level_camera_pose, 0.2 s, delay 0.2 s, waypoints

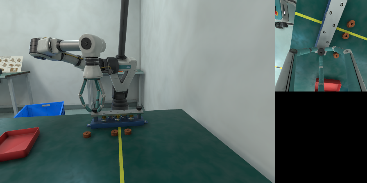R -198 244 659, 0 100 0, -6 0 -100, 31, tips 0 -21 199, 18 12 198, -19 11 199. Base. Camera 329, 0 24 97, 100 0 0
R450561415500600500494500400031t500500500i500500500m500500500 B500500500

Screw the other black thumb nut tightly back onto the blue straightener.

R451561415500600500586500450034t500499500i501500500m499500500
